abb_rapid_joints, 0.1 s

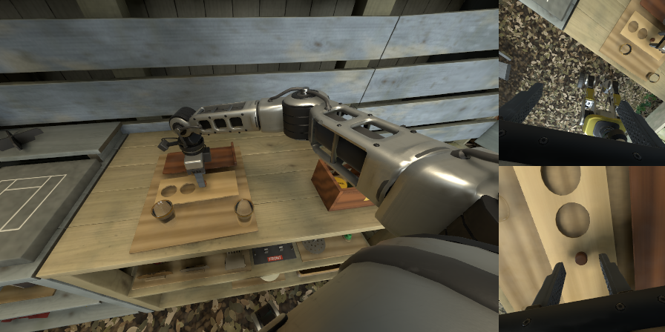R joints 83 16 -97 67 -93 79 -21, 530 -78 69, 0 0 -100, 95 -30 0, 50. L joints 156 42 -118 83 -46 115 -141, 361 258 506, 0 0 -100, 0 -100 0, 110. Torso joints 419. Base. Head -28 44. Camera 112 -39 496, 63 -34 -70, -47 -88 0
T_ROB_R: MoveAbsJ [82.8,16.2,-97.0,66.8,-92.8,79.2,-21.1], vmax, fine, tool0;
T_ROB_R: g_MoveTo 50.0;
T_ROB_L: MoveAbsJ [155.7,42.1,-118.1,83.4,-45.8,114.9,-140.8], vmax, fine, tool0;
T_ROB_L: g_MoveTo 110.0;
Set_torso [419.1];
Set_base [0.0,0.0,0.0];
Set_head [-28.2,44.0];

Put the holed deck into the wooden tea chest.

T_ROB_R: MoveAbsJ [80.6,15.4,-97.8,65.1,-94.0,77.1,-21.7], vmax, fine, tool0;
Set_base [-0.2,0.0,0.0];
